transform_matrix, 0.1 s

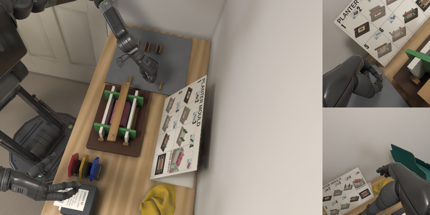R 533 -195 385, 30 82 -48, 94 -33 3, 96, tips 15 -12 123, 21 106 124, 4 106 125, -13 107 122, -28 104 102. L 507 391 98, 12 3 -99, -99 -2 -13, 4, tips 15 -33 124, 16 -60 125, 7 -44 66, -9 -41 59, -21 -40 53. Base. Camera 807 -282 1151, -15 47 -87, 88 46 10
right matrix: 0.131 0.944 0.302 0.533 0.464 -0.328 0.823 -0.195 0.876 0.032 -0.481 0.385; gripper: 0.096; thumb: 0.015 -0.012 0.123; index: 0.021 0.106 0.124; middle: 0.004 0.106 0.125; ring: -0.013 0.107 0.122; little: -0.028 0.104 0.102
left matrix: 0.020 -0.992 0.125 0.507 -0.999 -0.017 0.028 0.391 -0.025 -0.125 -0.992 0.098; gripper: 0.004; thumb: 0.015 -0.033 0.124; index: 0.016 -0.060 0.125; middle: 0.007 -0.044 0.066; ring: -0.009 -0.041 0.059; little: -0.021 -0.040 0.053
base: 0.000 0.000 0.000

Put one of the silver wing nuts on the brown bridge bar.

right matrix: 0.131 0.944 0.302 0.533 0.465 -0.328 0.823 -0.195 0.876 0.032 -0.482 0.384
left matrix: 0.101 -0.966 0.238 0.521 -0.995 -0.093 0.046 0.346 -0.022 -0.241 -0.970 0.134; gripper: 0.000; thumb: 0.015 -0.039 0.123; index: 0.016 -0.054 0.124; middle: 0.007 -0.045 0.065; ring: -0.010 -0.042 0.058
